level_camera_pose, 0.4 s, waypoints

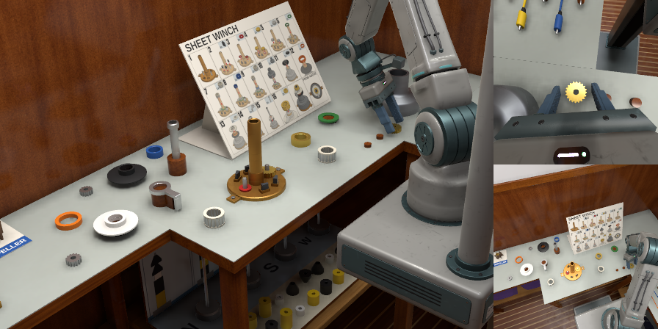R 343 785 1593, 43 87 -25, -49 -1 -87, 57. Base. Camera 806, -2 49 87, 100 4 0
R586696648543587475451499413057 B500500500

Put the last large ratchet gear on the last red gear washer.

R586697648543587475451499413033
